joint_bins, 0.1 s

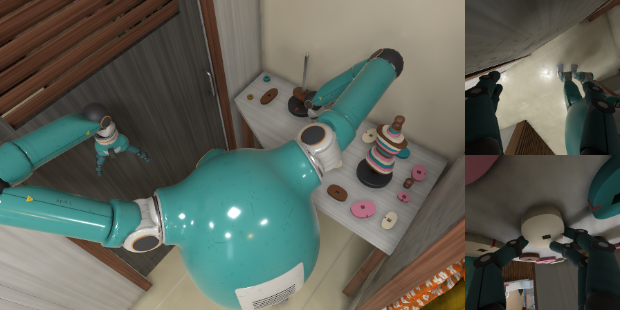R joints 86 85 -122 114 -76 71 -53, 183 -418 19, -60 -7 -80, -2 -99 11, 42, tips 0 -31 144, 12 38 147, -12 19 143. L joints 0 134 24 135 -55 70 -43, 278 283 285, 7 7 -100, -8 -99 -8, 126, tips 0 75 145, 12 -74 147, -12 -74 147. Torso joints 485. Base. Camera -387 74 1113, 55 -11 -82, -34 -93 -10

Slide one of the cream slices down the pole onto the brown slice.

131 133 129 130 131 132 132 51 128 125 130 128 130 129 128 130 129 128 127 127 128 128 128 128 255 128 128 128 128 128 128 128 128 128 128 128 128 128
